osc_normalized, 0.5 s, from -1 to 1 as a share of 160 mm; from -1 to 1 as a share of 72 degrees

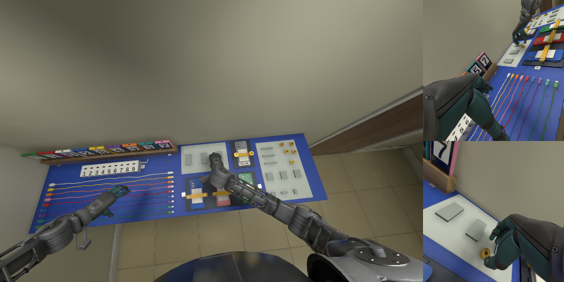R 389 -45 41, 0 0 -100, 100 -4 0, 38, tips 15 20 125, 24 73 126, 6 73 125, -10 40 66. L 252 414 155, 0 0 -100, -82 57 0, 96, tips 15 12 123, 21 -106 124, 4 -106 125, -13 -107 122. Base. Head -9 69. Camera 215 -8 863, 36 -5 -93, -15 -99 0

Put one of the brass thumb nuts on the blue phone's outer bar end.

[-0.007, 0.007, -0.074, 0.011, 0.006, 0.156, 0.20, 0.000, 0.000, 0.000, 0.000, 0.000, 0.000, 0.000, 0.000, 0.000, 0.000, 0.000, 0.000, 0.000, 0.000, 0.000, 0.000, 0.000, 0.000, -1.00, 0.000, 0.000, 0.000, 0.000, 0.000, 0.000, 0.000, 0.000, 0.000, 0.000, 0.000, 0.000, 0.000, 0.000, 0.000, 0.000, 0.000]
